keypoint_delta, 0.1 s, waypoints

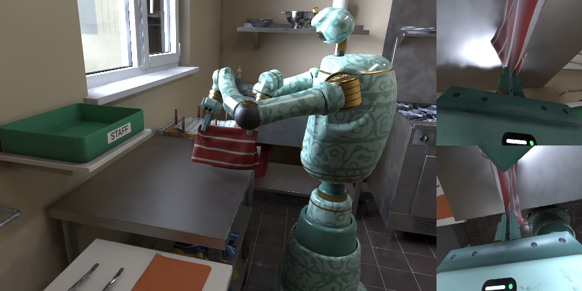R 132 360 1154, -34 93 -15, 24 24 94, 4. L -44 361 1201, -34 93 -14, -25 -24 -94, 3. Base. Camera 1413, 1 34 94, 100 -3 0

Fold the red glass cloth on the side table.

R501500499501501503499499495 L500500498502502503500500495 B500500500
